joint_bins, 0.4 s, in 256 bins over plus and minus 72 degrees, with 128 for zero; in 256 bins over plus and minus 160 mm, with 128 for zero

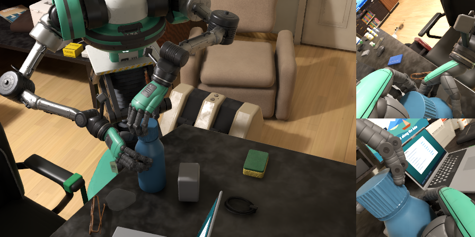R joints 31 49 -39 109 -153 20 -79, 582 -94 135, 32 88 -35, 94 -34 0, 78, tips 15 4 125, 21 97 126, 4 97 125, -13 95 121, -28 92 108. L joints 96 12 -76 67 93 -66 -19, 577 -96 228, -1 1 -100, -31 95 1, 50, tips 15 -15 124, 20 -78 125, 4 -81 125, -13 -76 121, -28 -75 109. Torso joints 213. Camera 1552 -342 979, -76 27 -59, 36 93 -3

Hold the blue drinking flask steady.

128 128 128 128 128 128 128 168 128 128 128 128 128 128 128 128 128 128 128 128 128 128 128 129 106 138 83 145 98 59 92 128 128 128 128 128 128 128 128 128 128 128 128 128 128 128 128
